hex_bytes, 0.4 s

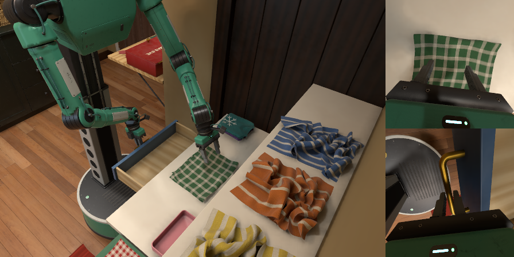R -261 1112 1121, 20 97 -16, 75 -26 -60, 16. L 112 932 887, 27 93 -25, -69 1 -73, 70. Base. Camera 1812, 2 66 75, 100 -3 0

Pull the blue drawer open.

80672D7C08297FE800DA38008008008008008005C4800800800
